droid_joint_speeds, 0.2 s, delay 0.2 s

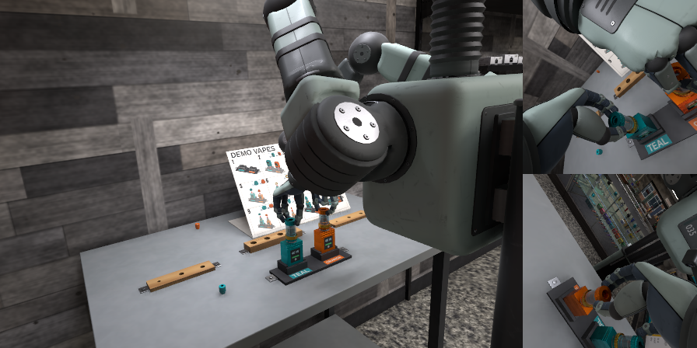R joints 126 -18 10 84 -29 -75 -146, 405 -49 141, 0 1 -100, -98 -21 0, 24, tips 13 20 104, 20 56 105, 6 57 105, -9 34 55. L joints 140 -12 44 133 48 15 52, 401 61 142, 0 0 -100, -98 -19 0, 25, tips 13 -20 105, 20 -57 106, 6 -59 105, -8 -34 56. Torso joints 807. Base. Camera -240 497 451, 85 -48 -24, -50 -86 -7

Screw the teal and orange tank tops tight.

[-0.02, 0.58, 0.28, 0.29, 0.26, 0.46, 0.85, 0.91, 0.000, -0.006, 0.001, 0.000, 0.000, 0.000, 0.000, 0.000, 0.000, 0.000, 0.000, 0.000, -0.14, 0.81, -0.31, 0.17, -0.79, 0.62, -2.15, 0.90, 0.005, -0.007, 0.002, -0.003, 0.005, -0.004, 0.000, 0.000, 0.000, 0.000, 0.000, -0.005, 0.000, 0.000, 0.000, 0.00]
